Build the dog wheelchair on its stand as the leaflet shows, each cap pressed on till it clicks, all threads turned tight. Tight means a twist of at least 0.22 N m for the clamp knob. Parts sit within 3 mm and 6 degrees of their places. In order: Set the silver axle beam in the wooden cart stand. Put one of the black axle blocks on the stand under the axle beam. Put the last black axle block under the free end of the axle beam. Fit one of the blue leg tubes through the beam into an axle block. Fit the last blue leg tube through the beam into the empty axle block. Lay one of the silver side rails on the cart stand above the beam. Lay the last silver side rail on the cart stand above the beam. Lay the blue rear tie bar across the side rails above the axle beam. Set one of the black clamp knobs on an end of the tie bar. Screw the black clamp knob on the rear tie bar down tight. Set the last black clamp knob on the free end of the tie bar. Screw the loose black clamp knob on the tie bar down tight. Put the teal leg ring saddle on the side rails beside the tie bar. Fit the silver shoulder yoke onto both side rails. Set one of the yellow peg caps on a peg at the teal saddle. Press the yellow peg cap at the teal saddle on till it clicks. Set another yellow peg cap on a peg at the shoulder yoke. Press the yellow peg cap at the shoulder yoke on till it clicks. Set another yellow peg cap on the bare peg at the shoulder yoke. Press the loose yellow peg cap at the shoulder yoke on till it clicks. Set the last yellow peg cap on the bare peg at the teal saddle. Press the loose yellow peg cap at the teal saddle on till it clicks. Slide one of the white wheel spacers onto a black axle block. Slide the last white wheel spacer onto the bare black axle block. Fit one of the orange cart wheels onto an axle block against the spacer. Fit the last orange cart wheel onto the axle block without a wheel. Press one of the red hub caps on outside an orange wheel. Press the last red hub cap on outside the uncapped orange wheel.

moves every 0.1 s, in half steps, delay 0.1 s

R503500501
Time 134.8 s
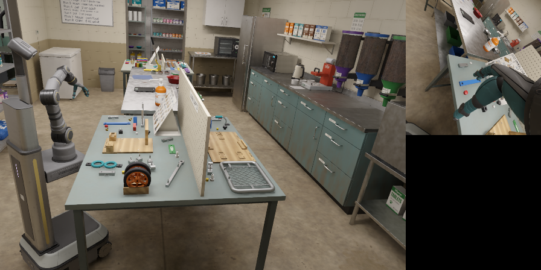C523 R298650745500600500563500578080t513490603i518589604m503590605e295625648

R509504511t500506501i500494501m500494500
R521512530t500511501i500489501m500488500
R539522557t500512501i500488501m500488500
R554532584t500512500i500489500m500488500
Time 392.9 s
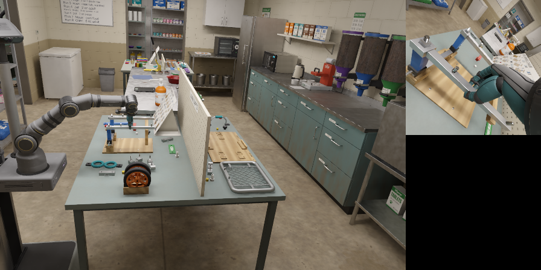C523 R404666658499600498483502599011t513528605i518551605m503552605e343619596

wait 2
R499500498t500509497i499494498m500497499
Rt500503499i500498499m500499500
Rt500499500i500501500m500501500
Rt500499500i500502500m500502500
Rt500499500i500502500m500502500
Rt500498500i500502500m500503500
Rt500494500i500505500m500505500
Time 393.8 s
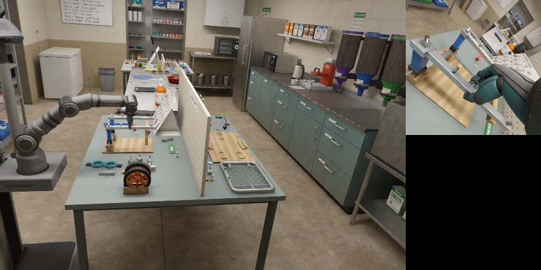C523 R404666658499600498483502599016t513525605i518554605m503554605e343619596

Rt500493500i500506500m500506500
Ri500505500
hold
hold
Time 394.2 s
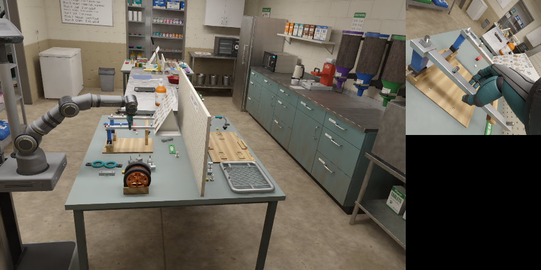C523 R404666658499600498483502599027t512519605i518559605m503560605e343619596

hold
R501494497
R501476497
R498452501
R489428511
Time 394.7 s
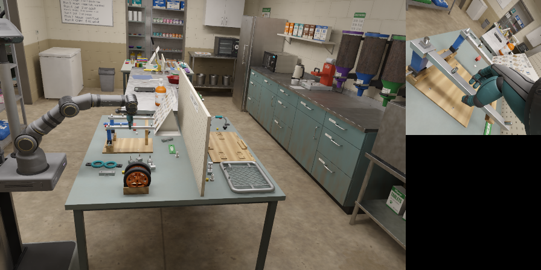C523 R404664658499600498483501599029t512518605i518560605m503560605e343619596

R477418527
R455434560
R434460592502498499500
R420482615
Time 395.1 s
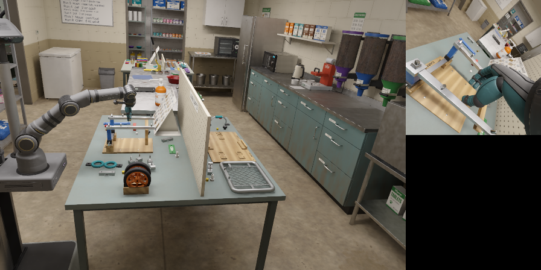C523 R398652666499600498483502598029t512518605i518560605m503560605e340618601

R417494623504496498500
R419498618
R428500608
R442500585502498499500
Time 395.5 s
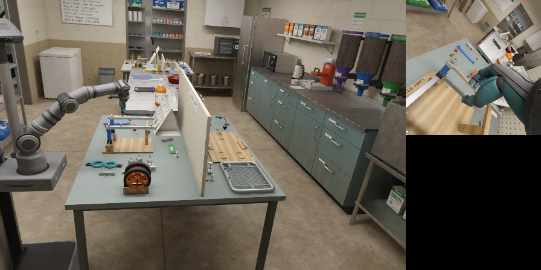C523 R386651684500600499481501598029t512518605i518560605m503560605e337618606

R460498560
R477498533
hold
hold
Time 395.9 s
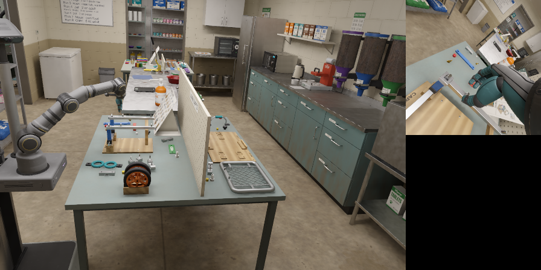C523 R379652694500600500480500598029t512518605i518560605m503560605e335620612

hold
hold
B499503500
B498510500
B496521500
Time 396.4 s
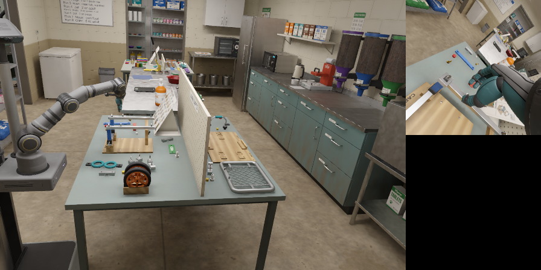C523 R378651695500600500480500598029t512518605i518560605m503560605e334620614

B494533500
B491544501
B489553501
B488559501
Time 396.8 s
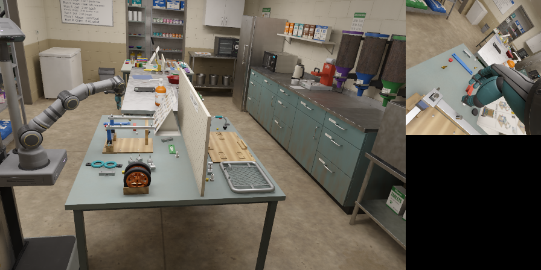C523 R372651712500600500480500598029t512518605i518560605m503560605e328620631

B487564501
B487567501
B487568501
B487566501
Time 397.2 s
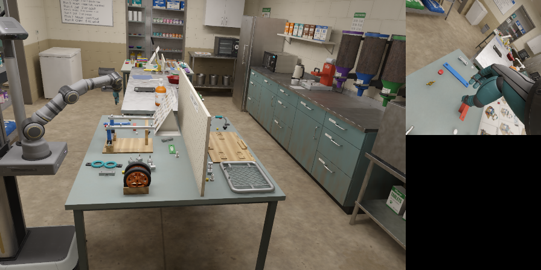C523 R363651735500600500480500598029t512518605i518560605m503560605e320620650

B487562501
B488557500
B490550500
B492541501
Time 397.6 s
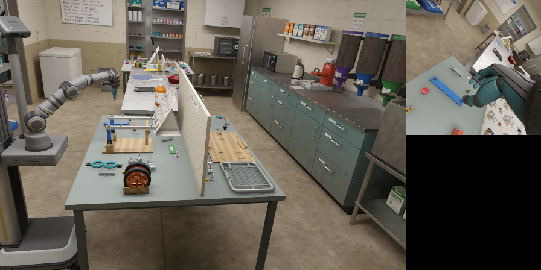C523 R353651762501600500480500598029t512518605i518560605m503560605e309620680

B494530501
B497518500
hold
hold
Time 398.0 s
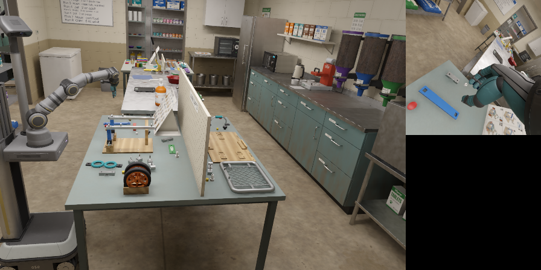C523 R350651771501600500480500598029t512518605i518560605m503560605e306620688

hold
hold
hold
hold
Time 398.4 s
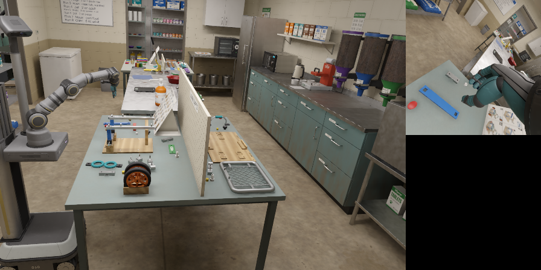C523 R350651770500600500480500598029t512518605i518560605m503560605e306620688

hold
R502520499t500497500i500503500m501503500
R505544502t500493500i500507500m501507500
R509578505
R511600506
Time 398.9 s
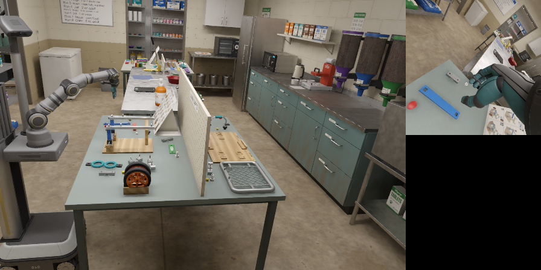C523 R350656771500600500480500598038t512514605i518565605m504565605e306620688

R511618506
R510626509
R509626507
R509616505
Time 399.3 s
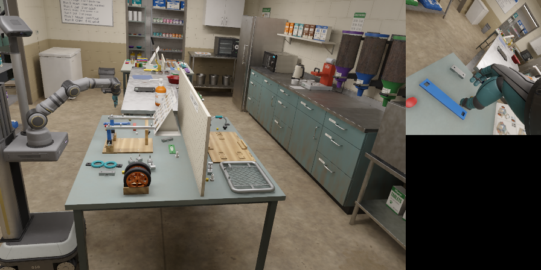C523 R352672772500600500480500598043t512512605i518567605m504567605e308622688

R506594504
R503570501
R502540499
hold
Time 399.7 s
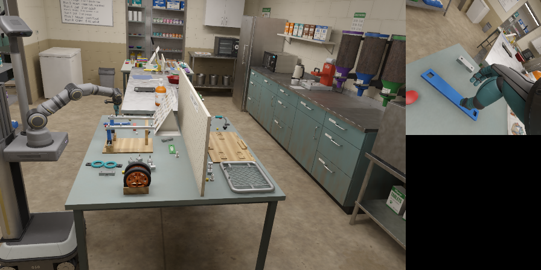C523 R353690773500600500480500598043t512512605i518567605m504567605e312627689

hold
hold
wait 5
R500520500
R501540502500498500500
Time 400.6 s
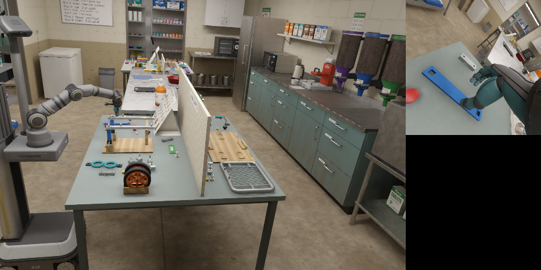C523 R353692773500600500480500598043t512512605i518567605m504567605e312627689

R501556502
R500556500
R500552500
R501544497
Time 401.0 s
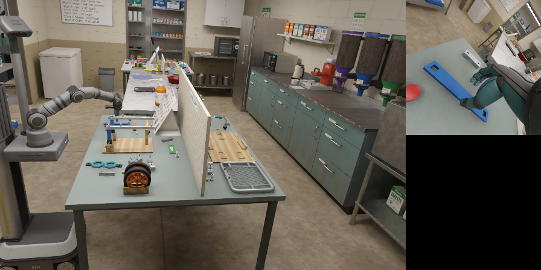C523 R353700773500600500479500598043t512512605i518567605m504567605e314631690

R501532497
hold
hold
hold
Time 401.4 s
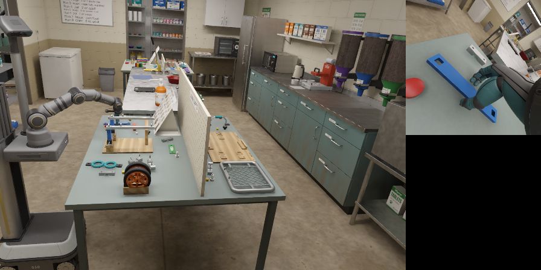C523 R353705773500600500479500598043t512512605i518567605m504567605e315633690

Rt500504500i500497500m500497500
Rt500506500i500495500m500495500
Rt500506500
Rt500505500i500495500m500495500
Rt500505500i500495500m500495500
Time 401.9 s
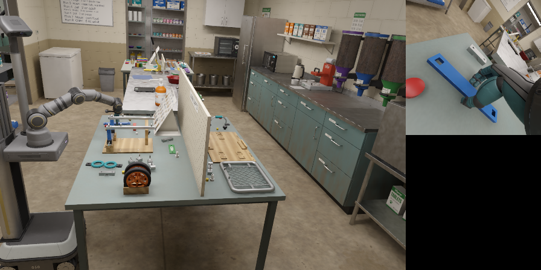C523 R353705773500600500479500598034t512516605i518563605m504563605e315633690

Rt500505500i500495500m500495500
Rt500505500i500495500m500495500
Rt500506500i500495500m500495500
Rt500503499i500499500m499500500
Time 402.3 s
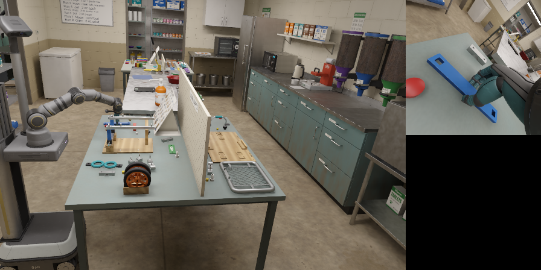C523 R353705773501600500479500598026t512519605i518558605m504557605e315633691

Rt501507498i500498499m500499499
Rt501512496i500495498m500497498
Rt501514496i499493498
Rt501513497m500496499
hold
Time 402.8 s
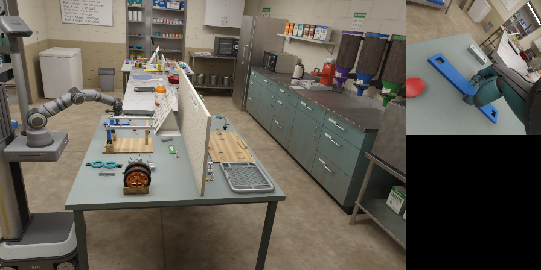C523 R353705773500600500479500598023t513521604i517557605m504558605e315633690

hold
R500476500
R499452498
R498422496
R495402493
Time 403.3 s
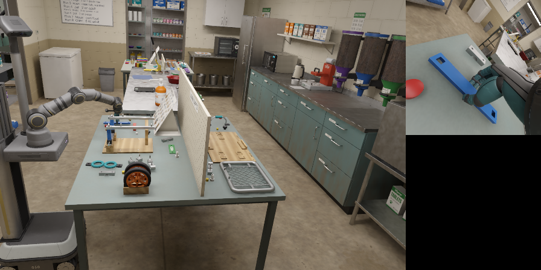C523 R353701773500600500479500598023t513522604i517558605m504558605e314630690

R494384492
R492368490
R491356489
R490352487
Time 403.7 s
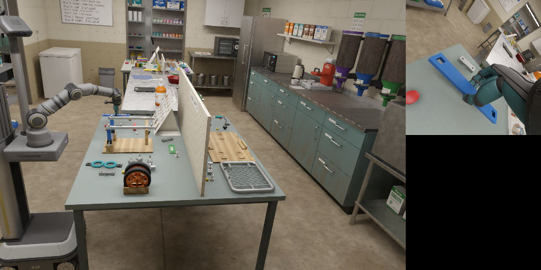C523 R352686773501600500479500598023t513522604i517558605m503558605e311625688

R490352482t500511497i500492498m500495498
R493358473501502502500
R501384445501520502500
R511416411501540502500
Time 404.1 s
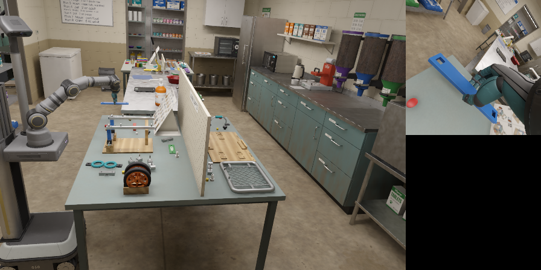C523 R350659770500600500480500598023t512521604i517557605m503557605e306618685

R520452381500558500500
R525478362500566500500
R529492356500570500500
R530498353500570500500
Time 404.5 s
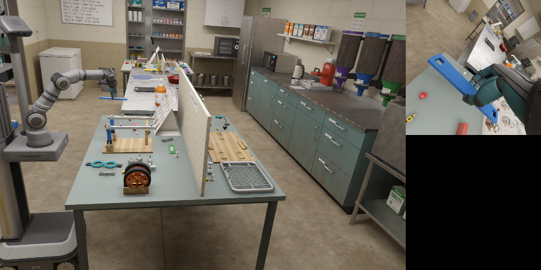C523 R353651754500600500506500600023t512521604i517557605m503557605e297606674

R532498353500570500500
R531500351498570501500
R530500353498570501500
R530500353498570501500
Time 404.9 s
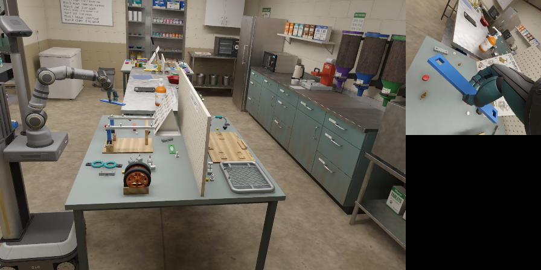C523 R359651727500600500549500587023t512521604i517557605m503557605e280598662

R530498353500570500500
R530498353500570500500
R530498353500570500500
R532498357500570500500
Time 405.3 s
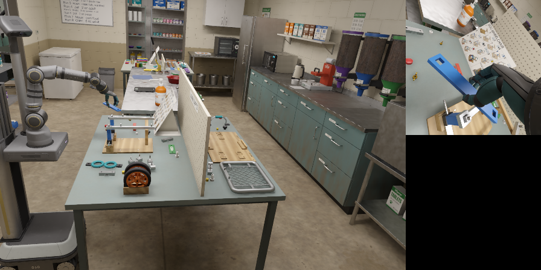C523 R364651703500600500579499561023t512521604i517557605m503557605e270596658

R529498362500570500500
R528500374498566501500
R521506400498552501500
R516512428498532501500
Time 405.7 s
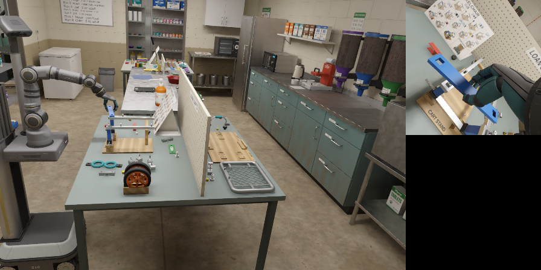C523 R368651681500600500596500526023t512521604i517557605m503557605e267596657

R509510459500516500500
hold
hold
hold
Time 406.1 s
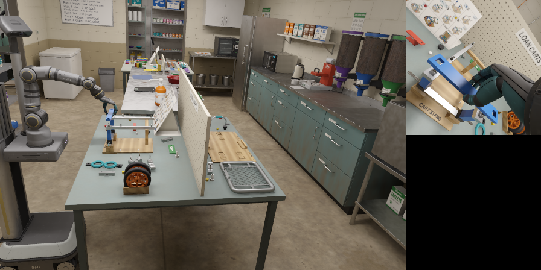C523 R370653674500600500599500516023t512521604i517557605m503557605e267596657

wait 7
R502500499
hold
hold
R502502499
R499508498500498500500
R499512498
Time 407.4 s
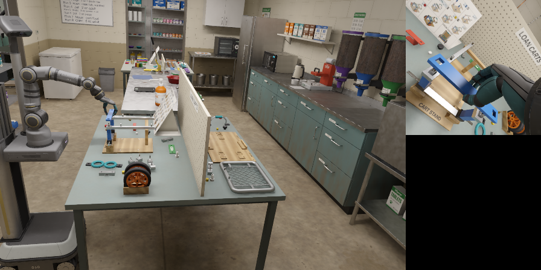C523 R370653674500600500599500516023t512521604i517557605m503557605e267596657

R498514496502498499500
R501512497502498499500
R501514497
R501514497
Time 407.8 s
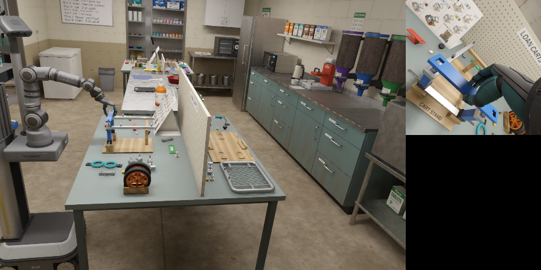C523 R370655674500600501598499518023t512521604i517557605m503557605e267596657

R500514500
R500514500
R500514500
R502516499
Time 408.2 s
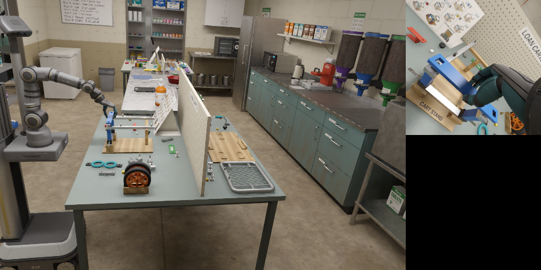C523 R370657674501600501598499518023t512521604i517557605m503557605e268596657

R502514499
R502514499
R502514499
R499514498
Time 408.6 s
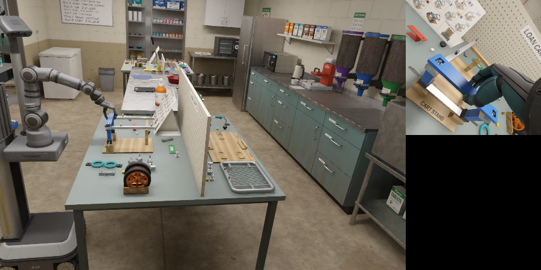C523 R370660674500600501598499518023t512521604i517557605m503557605e268596657

R501514497
hold
R502504499
hold
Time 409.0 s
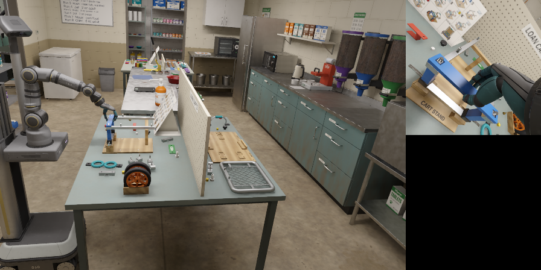C523 R370662674500600501598499518023t512521604i517557605m503557605e269596657

R502500499
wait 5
Rt499510498i500494499m500496499
Rt500504499i500497499m500498499
Rt500499500i500501500m500501500
Rt500499500
Rt500499500i500502500m500502500
Rt500498500i500502500m500503500
Rt500495500i500505500m500505500
Rt501493500i500507500m500507500
Ri500506500
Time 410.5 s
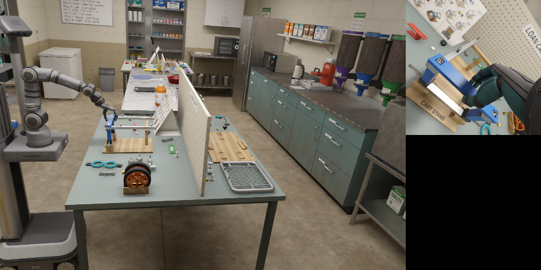C523 R370662674500600501598499518033t512516604i518562605m503562605e269596657

hold
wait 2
R500498500
R500482500
R500462500m500501500
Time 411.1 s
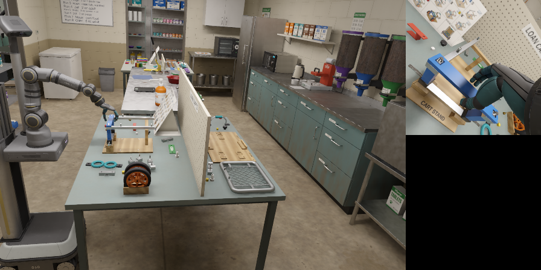C523 R370662674500600501598499518042t513512604i518566605m503567605e269596657

R513446510500504500500
R527442523500508500500
R553456549500520500500
R576474573500530500500
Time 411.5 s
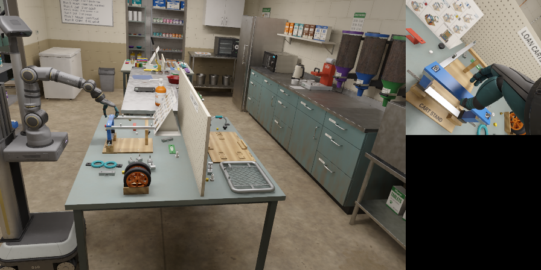C523 R371655676500600501599499516042t513512604i518566605m503567605e269596657

R591490590500538500500
R601496597500540500500
R602498599499540498500
R601498597499540498500
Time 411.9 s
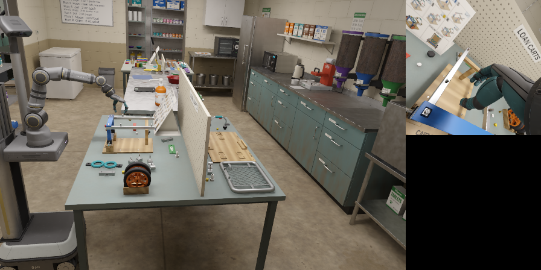C523 R384652689500600500600501498043t513512604i518566605m503567605e284599661

R594500591499538498500
R584500582501534497500
R565500564501528497500
R545498546501520497500
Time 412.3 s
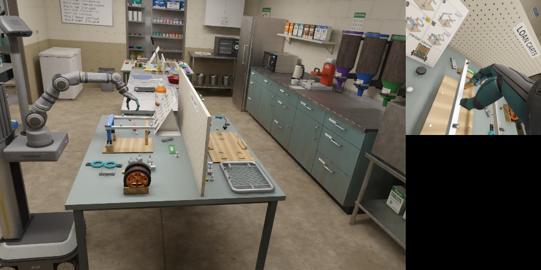C523 R401652706499600500597501474043t513512604i518566605m503567605e308614674

R526498526
hold
hold
hold
